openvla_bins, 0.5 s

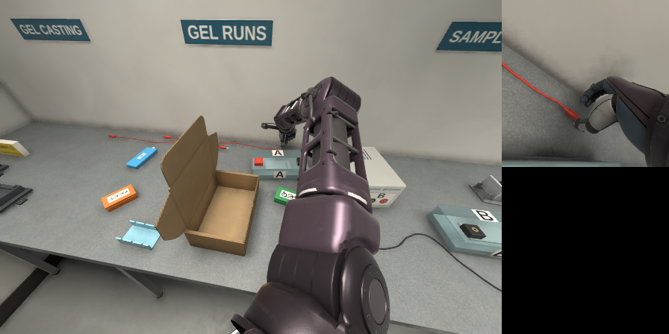R 147 -102 803, 5 75 66, 32 -64 70, 31, tips 13 18 104, 20 61 105, 5 61 106, -8 34 55, -18 33 50. Base. Head -55 42. Camera 501, 0 -75 -67

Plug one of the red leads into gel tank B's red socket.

128 143 142 128 127 129 97 128 128 128 128 128 128 128 128 128 128 128 128 128 128 128 128 128 128 128 128
